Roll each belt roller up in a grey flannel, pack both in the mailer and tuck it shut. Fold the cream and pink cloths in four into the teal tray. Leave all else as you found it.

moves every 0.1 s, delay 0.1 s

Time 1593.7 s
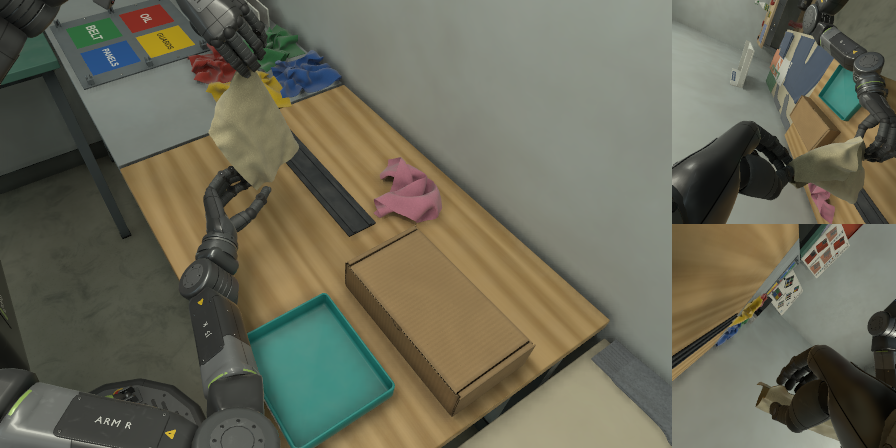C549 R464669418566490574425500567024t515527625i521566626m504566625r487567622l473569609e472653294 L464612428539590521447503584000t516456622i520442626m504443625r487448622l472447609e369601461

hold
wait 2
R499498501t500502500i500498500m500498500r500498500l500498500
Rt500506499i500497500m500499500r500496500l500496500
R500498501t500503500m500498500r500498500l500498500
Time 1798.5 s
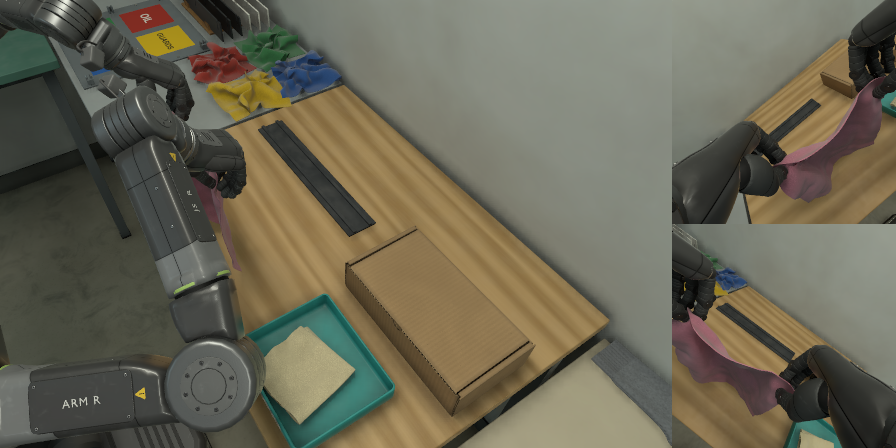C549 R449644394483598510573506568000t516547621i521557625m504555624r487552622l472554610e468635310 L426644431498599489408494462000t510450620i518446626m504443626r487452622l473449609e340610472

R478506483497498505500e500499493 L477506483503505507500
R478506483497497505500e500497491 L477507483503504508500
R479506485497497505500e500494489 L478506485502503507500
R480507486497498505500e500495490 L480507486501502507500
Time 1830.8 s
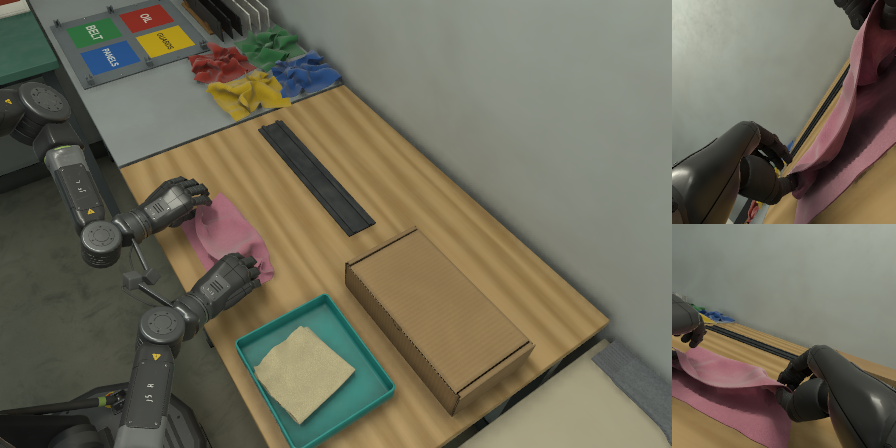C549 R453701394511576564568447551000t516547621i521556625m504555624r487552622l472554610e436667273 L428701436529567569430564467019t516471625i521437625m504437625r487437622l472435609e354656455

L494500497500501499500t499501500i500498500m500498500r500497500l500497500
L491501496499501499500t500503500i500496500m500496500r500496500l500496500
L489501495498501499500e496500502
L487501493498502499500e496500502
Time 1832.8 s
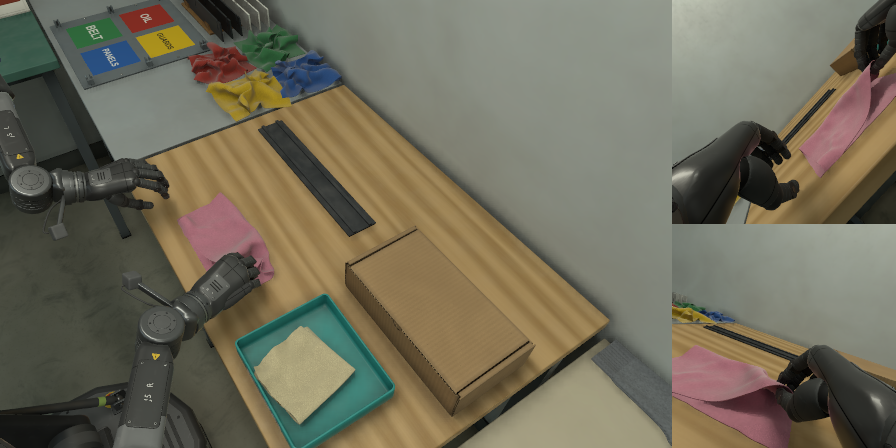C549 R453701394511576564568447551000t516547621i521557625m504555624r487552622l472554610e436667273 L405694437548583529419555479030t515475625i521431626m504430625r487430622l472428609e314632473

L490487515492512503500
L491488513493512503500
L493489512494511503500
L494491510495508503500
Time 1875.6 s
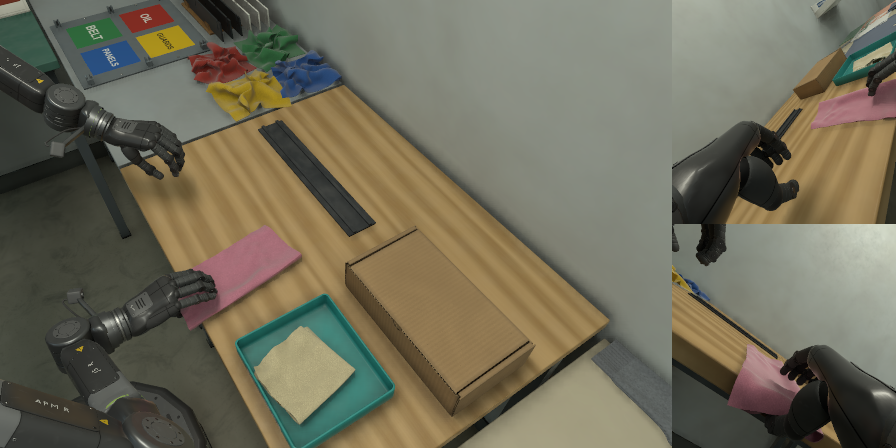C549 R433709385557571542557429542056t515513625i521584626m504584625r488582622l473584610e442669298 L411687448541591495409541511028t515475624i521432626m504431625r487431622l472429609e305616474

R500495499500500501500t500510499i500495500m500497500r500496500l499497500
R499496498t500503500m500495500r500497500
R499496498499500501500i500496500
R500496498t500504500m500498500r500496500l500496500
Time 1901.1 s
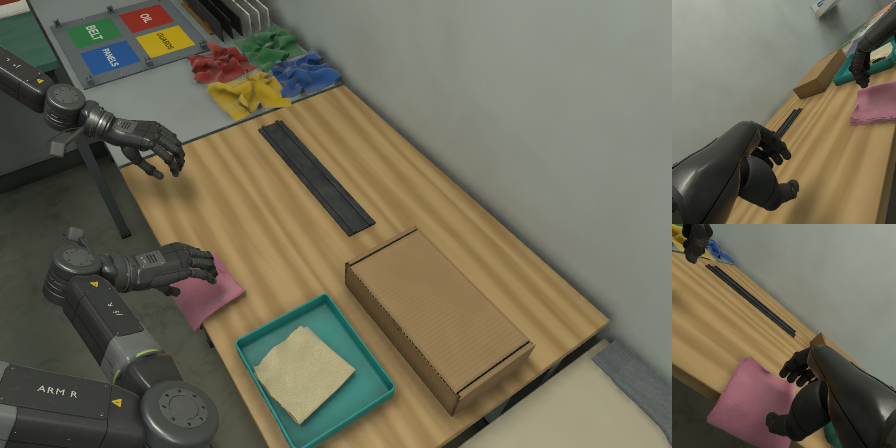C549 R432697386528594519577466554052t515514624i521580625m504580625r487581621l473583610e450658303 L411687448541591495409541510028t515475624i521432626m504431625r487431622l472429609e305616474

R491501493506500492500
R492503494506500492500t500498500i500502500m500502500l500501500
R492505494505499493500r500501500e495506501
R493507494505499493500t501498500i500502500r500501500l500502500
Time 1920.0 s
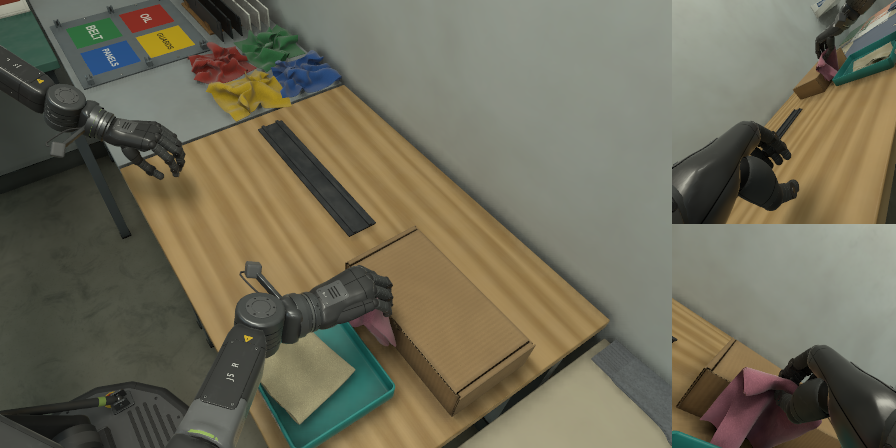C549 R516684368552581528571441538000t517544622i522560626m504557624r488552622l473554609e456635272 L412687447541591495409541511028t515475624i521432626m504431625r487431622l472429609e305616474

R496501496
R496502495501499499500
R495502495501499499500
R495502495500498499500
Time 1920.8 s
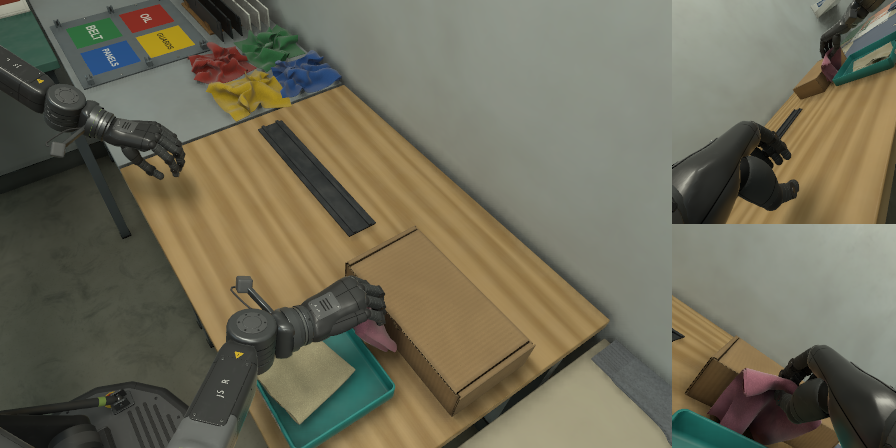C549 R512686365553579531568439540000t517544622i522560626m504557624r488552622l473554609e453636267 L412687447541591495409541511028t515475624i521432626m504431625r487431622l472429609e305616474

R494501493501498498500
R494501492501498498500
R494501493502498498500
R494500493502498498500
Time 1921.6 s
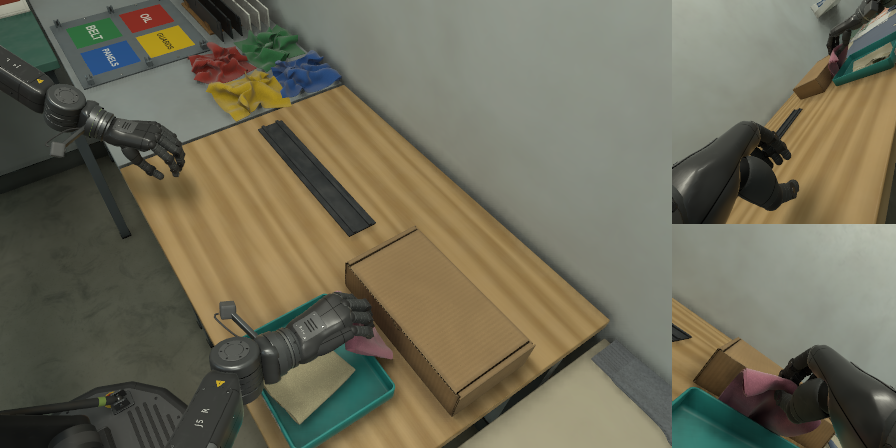C549 R507687359556574537562433541000t517544622i522560626m504557624r488552622l473554609e449637260 L412687447541591495409541511028t515475624i521432626m504431625r487431622l472429609e305616474

R493503493502498498500
R492503493502498498500
R493503492501499498500
R494502493501499498500
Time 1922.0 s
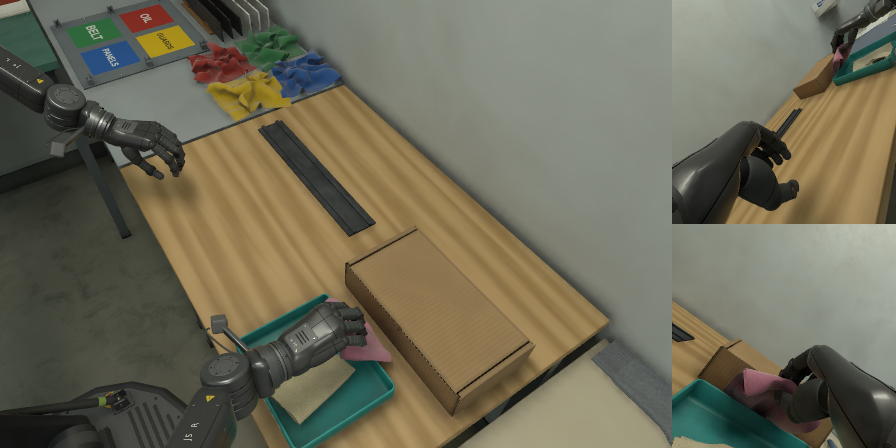C549 R505688356557571540559430541000t517544622i522560626m504557624r488552622l473554609e448637258 L412687447541591495409541511028t515475624i521432626m504431625r487431622l472429609e305616474

R495502495501499498500
R496501496
R498500498
Ri498481493
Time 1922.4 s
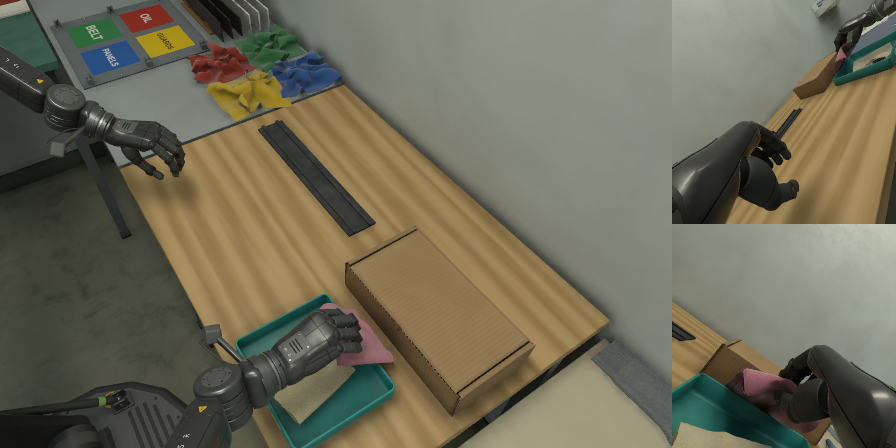C549 R503689355558570541557429541000t517544622i522560626m504557624r488552622l473554609e447637256 L412687447541591495409541511028t515475624i521432626m504431625r487431622l472429609e305616474

hold
hold
Rm500492497
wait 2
Rt502523489r500499500
R500500500m501493497
Rl500499500
Ri497480492
Rm501492496
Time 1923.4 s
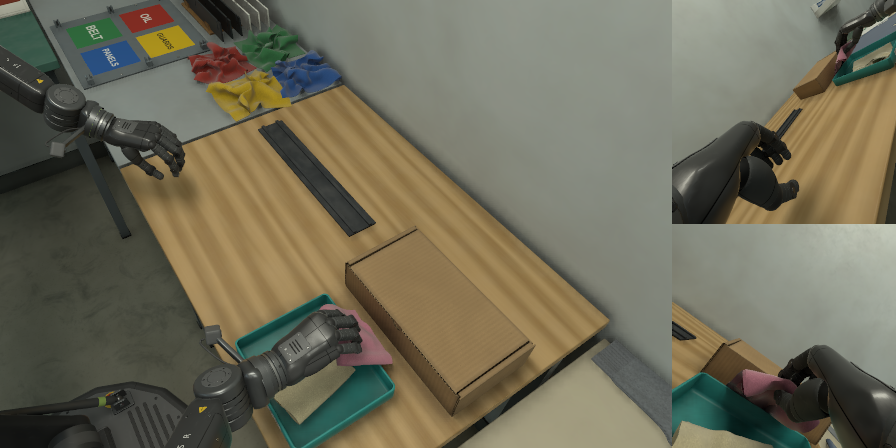C549 R503689355558570541557429541000t517545622i522560626m504556625r488551622l473553609e447637257 L412687447541591495409541511028t515475624i521432626m504431625r487431622l472429609e305616474

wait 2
R498500499501500499500
R496501497
R495503495
R495503494501499499500
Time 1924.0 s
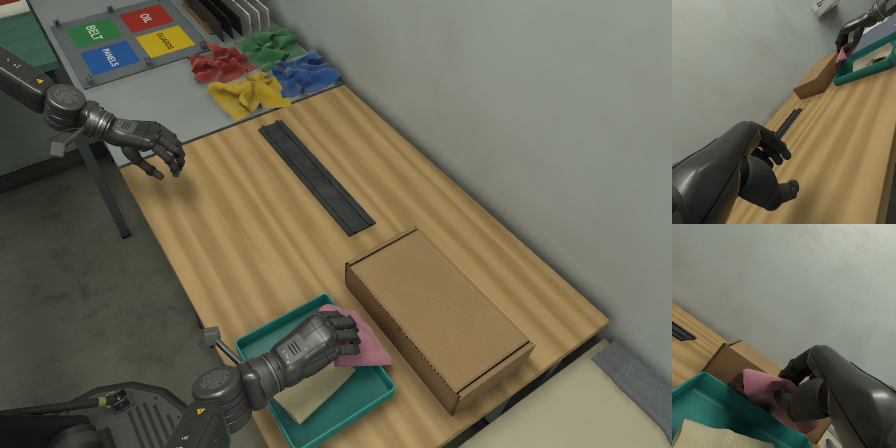C549 R502690354559569542557428540000t517545622i522560626m504556625r488551622l473553609e446638256 L412687447541591495409541511028t515475624i521432626m504431625r487431622l472429609e305616474

R494504494
R493505493
R493504494500499499500
R493504495
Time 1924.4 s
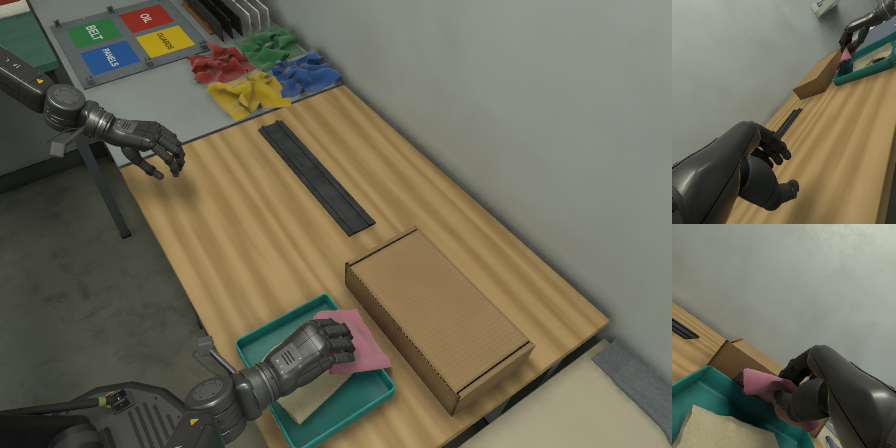C549 R500692352559568543556427540000t517545622i522560626m504556625r488551622l473553609e445638254 L412687447541591495409541511028t515475624i521432626m504431625r487431622l472429609e305616474

R494504496
R494503496
R493503495
R493503495500499501500
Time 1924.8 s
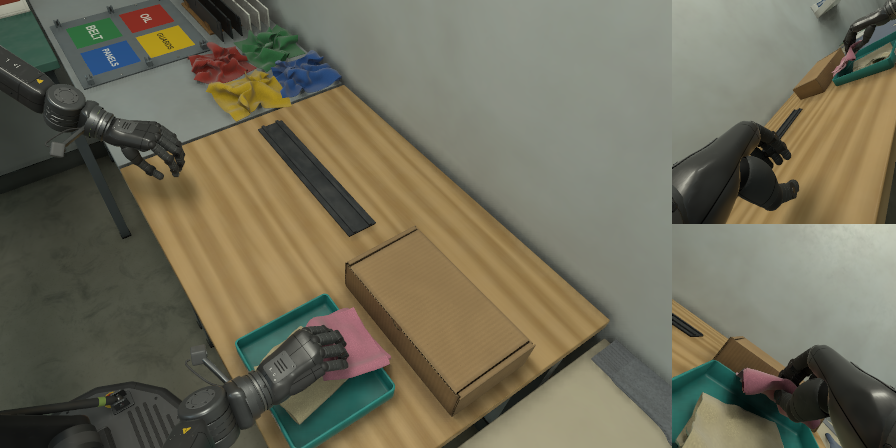C549 R497694350559568543555427540000t517545622i522560626m504556625r488551622l473553609e444638253 L412687447541591495409541511028t515475624i521432626m504431625r487431622l472429609e305616474

R493502496
R494501497
R495501498
R496501498499499500500
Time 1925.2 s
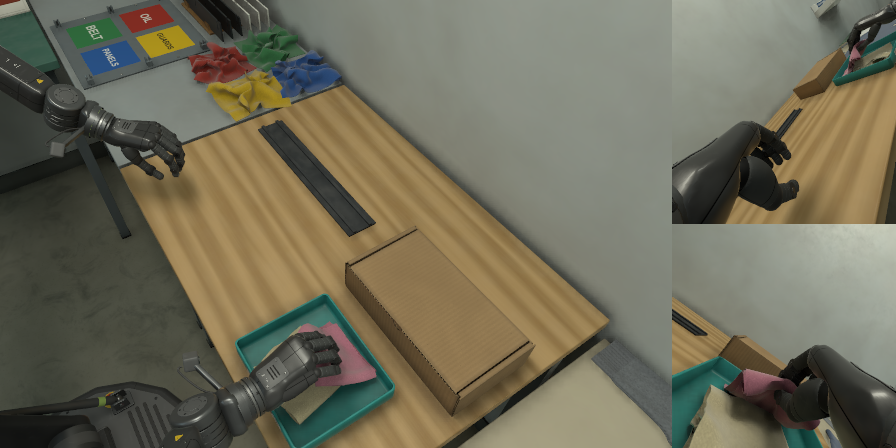C549 R495695348558569544555427541000t517545622i522560626m504556625r488551622l473553609e443638252 L412687447541591495409541511028t515475624i521432626m504431625r487431622l472429609e305616474

hold
hold
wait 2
R499499499500500501500
R497499498500499501500
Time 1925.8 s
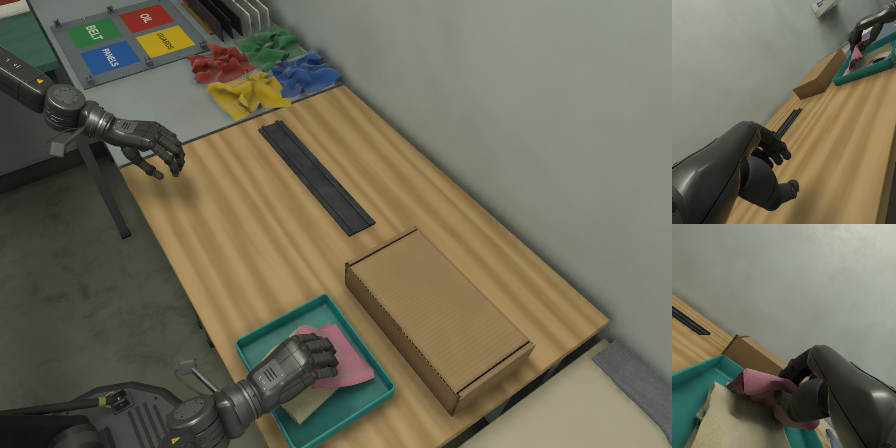C549 R494695348558569544555428542000t517545622i522560626m504556625r488551622l473553609e442637251 L412687447541591495409541511028t515475624i521432626m504431625r487431622l472429609e305616474

R496499497499499501500
R494500497499498502500
R494499497499498502500
R494499497499499502500
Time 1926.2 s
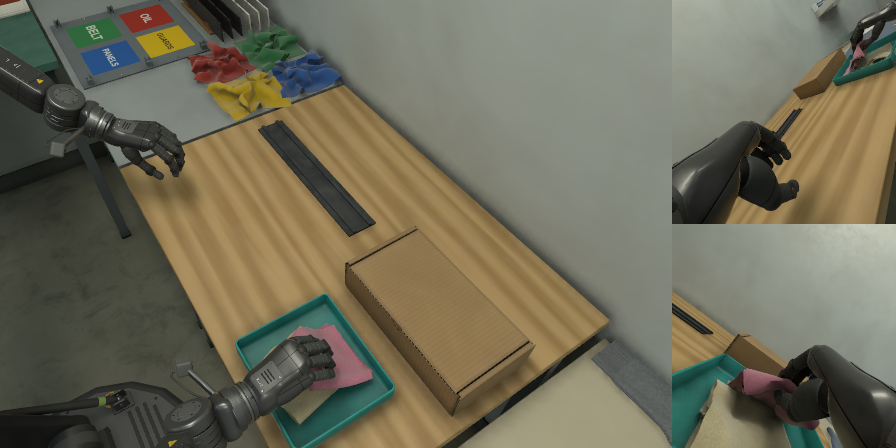C549 R492695347555571544556429544000t517545622i522560626m504556625r488551622l473553609e442636249 L412687447541591495409541511028t515475624i521432626m504431625r487431622l472429609e305616474

R494500497499499502500
R494502498498499502500
R494503498498499502500
R495503498498499502500
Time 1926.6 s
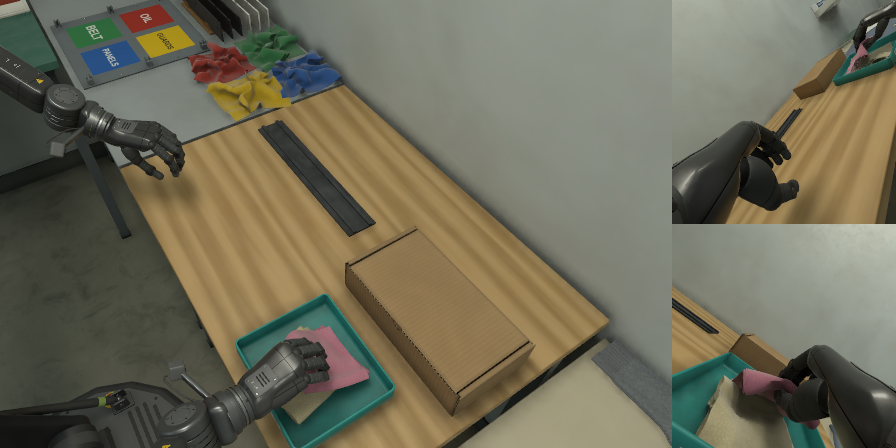C549 R489696346552573543557432546000t517545622i522560626m504556625r488551622l473553609e441635248 L411687447541591495409541511028t515475624i521432626m504431625r487431622l472429609e305616474

R496502498498499502500
R496501498499499502500
hold
hold
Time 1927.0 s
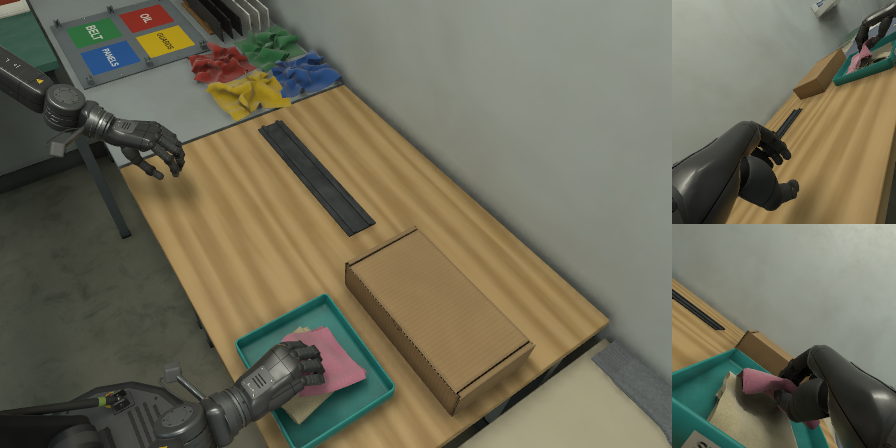C549 R487697345550576543558434548000t517544622i522560626m504556625r488551622l473553609e441634247 L412687447541591495409541511028t515475624i521432626m504431625r487431622l472429609e305616474

R500500500
hold
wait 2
R500498501t501521490i498481493m500493497
R501497502t500509496i498488496m500497499r500503500l500504500
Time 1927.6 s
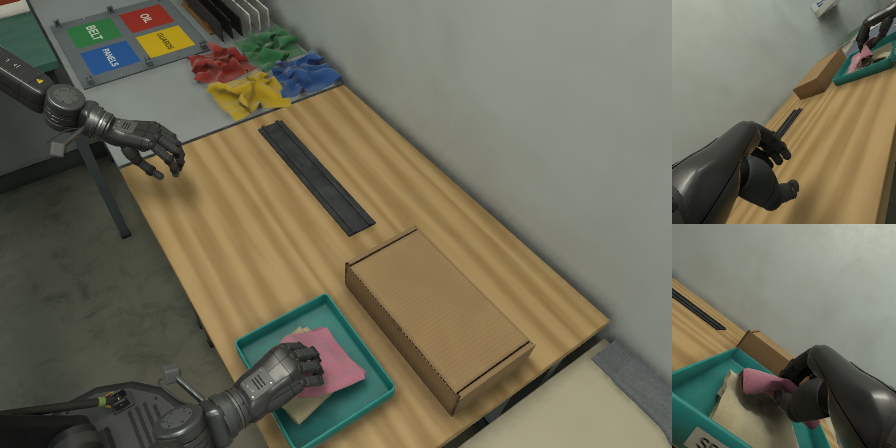C549 R487697345550576543558435548000t517544622i522560626m504556625r488551622l473553609e441634247 L412687447541591495409541511028t515475624i521432626m504431625r487431622l472429609e305616474

R502496503499500500500t498494501i499497498m500503500r500508500l499508500
R502495503t498491502i499499499m500503501l500506500
R502495503t498485502i500504499m500508500r500508500l500507500
R502495502t499489502i500503500m500504501r500504500l500504500
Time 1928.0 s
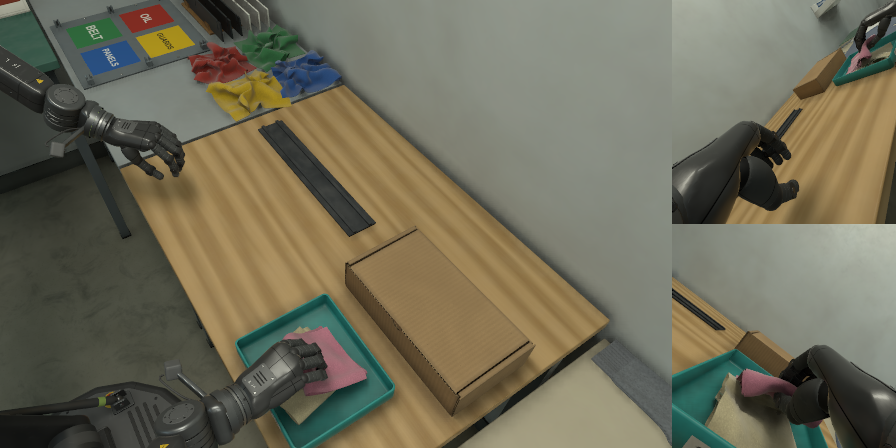C549 R488696346550576542558435549006t515538624i521559625m504558625r488559622l472560609e441633248 L412687447541591495409541511028t515475624i521432626m504431625r487431622l472429609e305616474

R501495502499500500500t500491500i500507500m500507500r500507500l500508500
R501496501t500498500i500502500m500502500r500503500l500504500
R499497499t500498500i500504500m500504500r500505500l500505500
R497498497
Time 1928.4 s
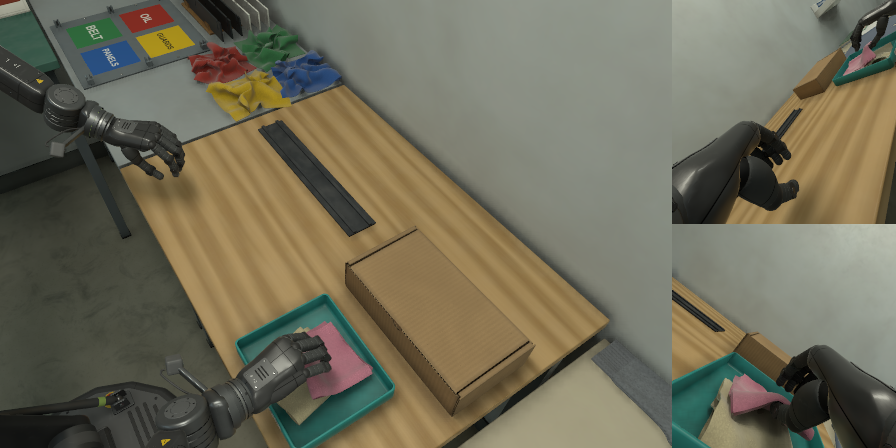C549 R489694346550576541558435549022t515528624i521565625m504565625r488565622l473567609e441633248 L412687447541591495409541511028t515475624i521432626m504431625r487431622l472429609e305616474

R493499495t500498500i500503500m500503500r500503500l500503500
R491499493r500502500
R489499491
R488499490t500499500i500501500m500501500r500501500l500501500
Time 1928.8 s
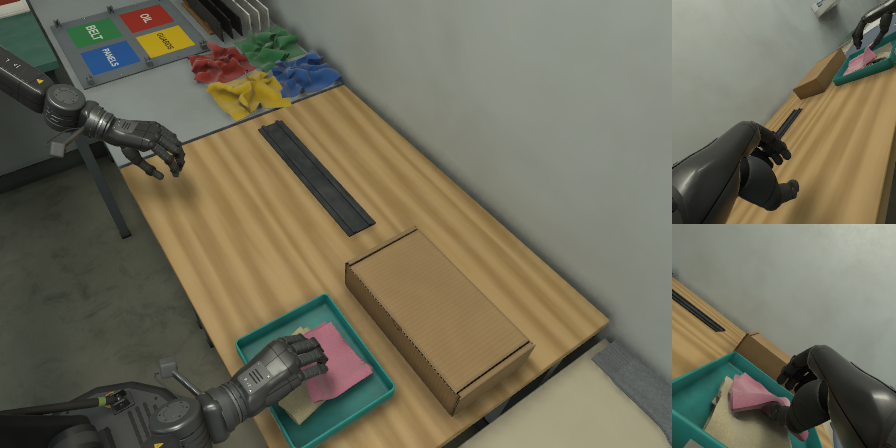C549 R486694344550576541558435549026t515526624i521568625m504568625r488568622l473570609e440631245 L412687447541591495409541511028t515475624i521432626m504431625r487431622l472429609e305616474

R488498490l500501500
R489498491t500498500i500501500m500502500r500501500l500502500
R491499492i500501500l500501500
R493498494t500498500i500502500m500502500r500502500l500502500
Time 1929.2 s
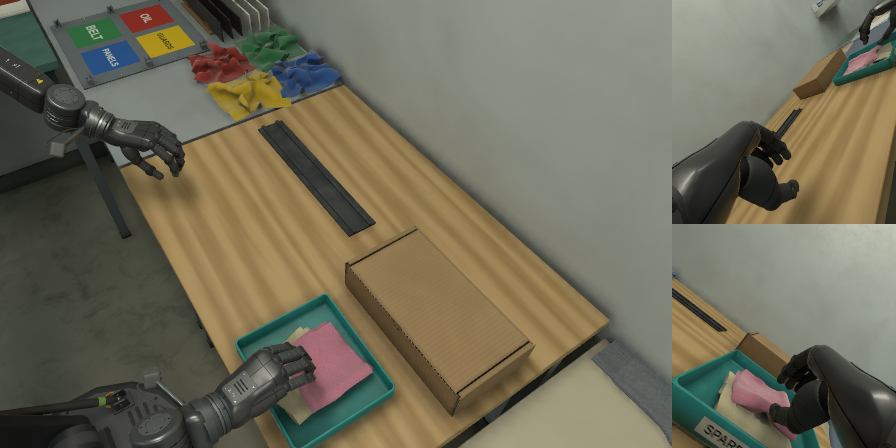C549 R481694340550576541558435549029t515525624i521568625m504569625r488569622l473572609e438629243 L411687447541591495409541511028t515475624i521432626m504431625r487431622l472429609e305616474

R494496496500500501500
R496493497499500502500t501498500i500503500m500502500r500503500l500502500
R497490498497501503500r500502500l500502500
R498486499496501504500t500497500i500502500m500502500r500502500l500502500
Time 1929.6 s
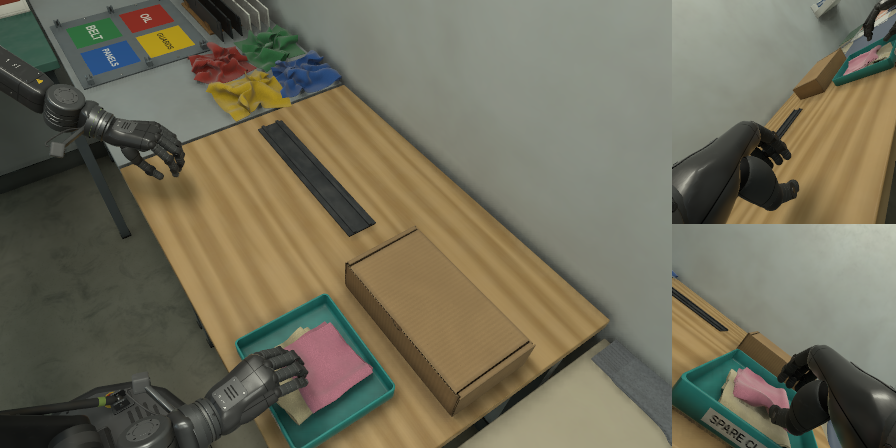C549 R479692338548578540559437550033t515523624i521571625m504571625r488572622l473573609e436626241 L411687447541591495409541511028t515475624i521432626m504431625r487431622l472429609e305616474

R498484499496501505500t500498500l500502500
R499484499495500506500t500497500i500502500m500502500r500502500l500502500
R500483500495501506500m500502500r500502500l500502500
R500483501495501506500t500498500i500502500m500502500r500502500l500502500
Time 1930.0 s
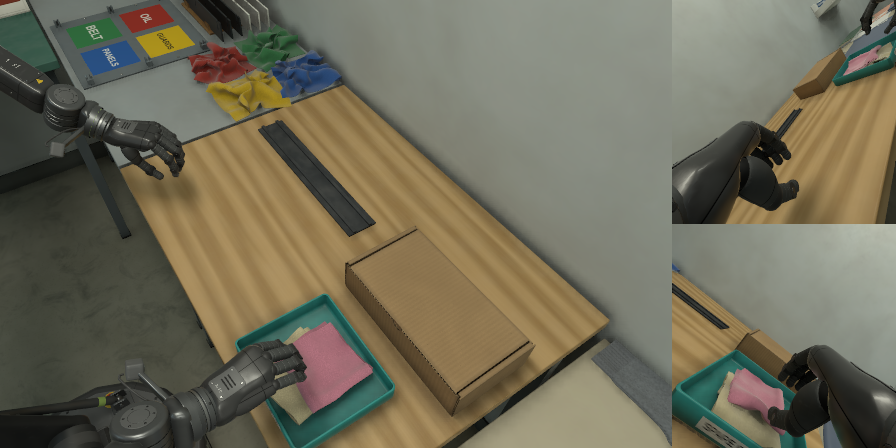C549 R478686337543584534565445553038t515520624i521573625m504573625r488574622l473576609e435621238 L411687447541591495409541511028t515475624i521432626m504431625r487431622l472429609e305616474

R500484501495501507500t500498500i500502500m500502500r500502500l500502500
R500484501494501508500t500498500i500502500m501502500r500502500l500502500
R501483502493501508500t500498500i500502500m501502500r500502500l500502500
R501483502493501509500t500498500i500502500m500502500r500502500l500502500
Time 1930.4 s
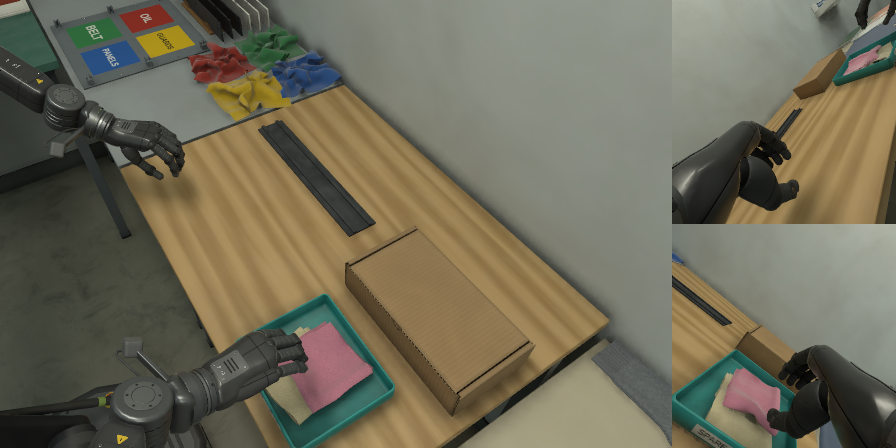C549 R478679337534590527571457556043t515518624i521576625m504576625r488576622l473578609e434618238 L411687447541591495409541511028t515475624i521432626m504431625r487431622l472429609e305616474

R500484502493501509500t500498500i500502500m500502500r500502500l500502500
R500485502493502509500t500498500i500502500m500502500r500502500l500502500
R500488502495501507500t500497500i500502500m500502500r500502500l500502500
R500491502496501505500t500498500
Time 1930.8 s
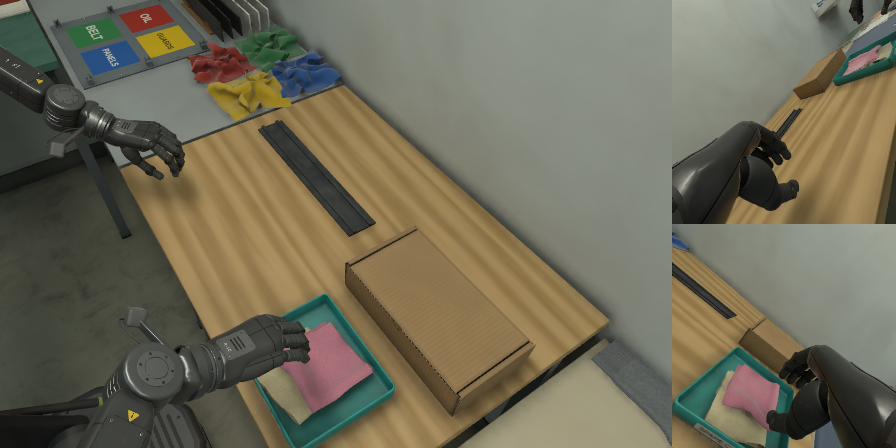C549 R477673338523596517576471558047t515516624i521578625m504578625r488578622l473581609e436617239 L411687447541591495409541511028t515475624i521432626m504431625r487431622l472429609e305616474

R500495501498500503500
hold
hold
hold
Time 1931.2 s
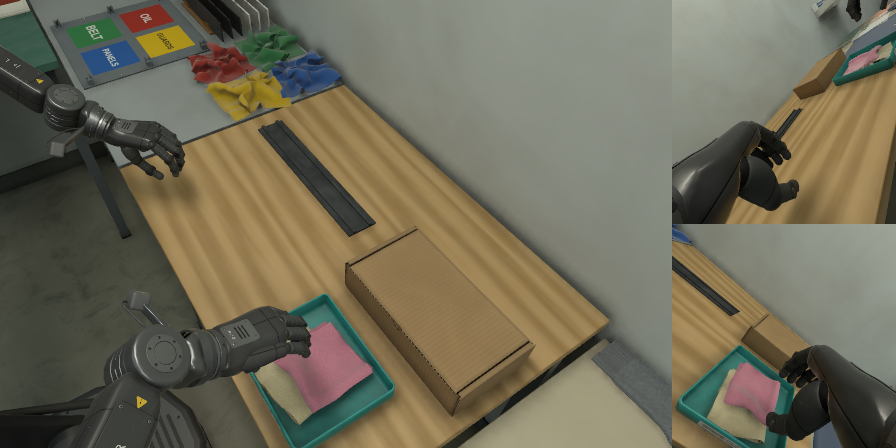C549 R477672338520597515577475559049t515514624i521579625m504579625r487579622l473582609e437617239 L411687447541591495409541511028t515475624i521432626m504431625r487431622l472429609e305616474

R503503502499500501500t500503500i500499500m500499500r500498500l500498500
R507506505498500502500t501508499i500496500m500498499r500495500l500495500
R511509507498500503500t500504500m500495500r500496500
R513510508498501504500t501507499i500496500m500497500r500495500l499495500e512504511
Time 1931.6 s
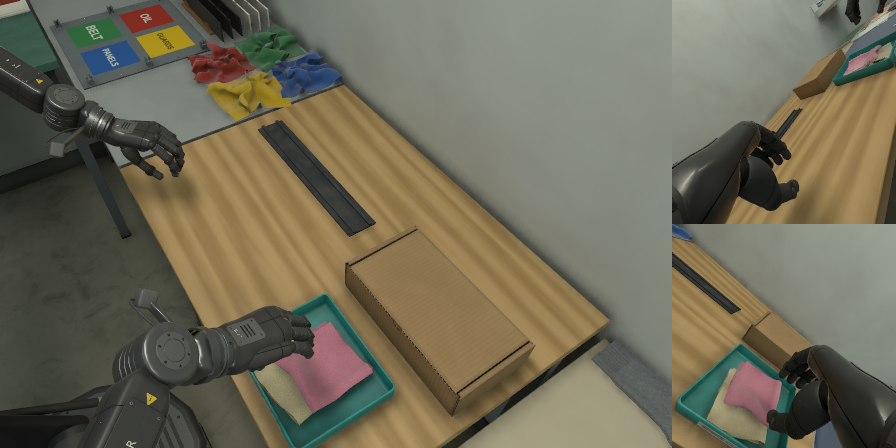C549 R480674340517598513578479559042t515520624i521576625m504577625r488576622l473578609e439619242 L411687447541591495409541511028t515475624i521432626m504431625r487431622l472429609e305616474

R513512508497501504500t500500501i500499500m500499500r500498500l499499500
R513512509497500504500t500503500i500496500m500495500r500495500l500495500
R512514508497500504500t500502500i500496500
R510514506497500503500t500504500i500496500
